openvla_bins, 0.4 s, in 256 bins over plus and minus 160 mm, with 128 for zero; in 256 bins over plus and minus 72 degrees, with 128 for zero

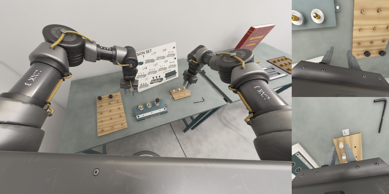R 327 -94 797, 0 59 81, 30 77 -56, 29. L -117 -26 697, -12 60 79, -99 -7 -10, 43. Base. Camera 647, 0 -59 -81

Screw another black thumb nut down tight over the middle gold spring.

128 128 128 128 128 128 67 72 125 144 141 73 61 99 128 128 128
